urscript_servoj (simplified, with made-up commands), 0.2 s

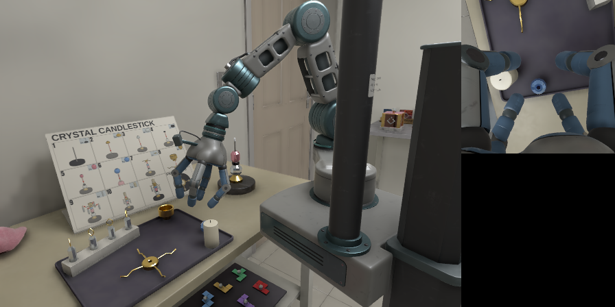R joints 42 -109 13 123 -11 24 114, 290 288 115, -3 38 -92, 75 -60 -27, 64, tips 0 -42 157, 42 0 157, 0 41 157, -42 0 157. Torso joints 577. Base. Camera -323 558 421, 82 -51 -28, -54 -84 -4
servoj([0.7364, -1.8951, 0.2299, 2.1383, -0.1970, 0.4129, 1.9835])
rq_move(153)
set_thumb([0.000, -0.042, 0.157])
set_index([0.042, 0.000, 0.157])
set_middle([0.000, 0.041, 0.157])
set_ring([-0.042, 0.000, 0.157])
set_torso([0.577])
set_base([0.000, 0.000, 0.0000])

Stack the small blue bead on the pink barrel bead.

servoj([0.7329, -1.8904, 0.2518, 2.1417, -0.2024, 0.3843, 1.9731])
rq_move(152)
set_thumb([0.000, -0.042, 0.158])
set_index([0.042, 0.000, 0.158])
set_middle([0.000, 0.042, 0.157])
set_base([0.000, 0.000, -0.0001])
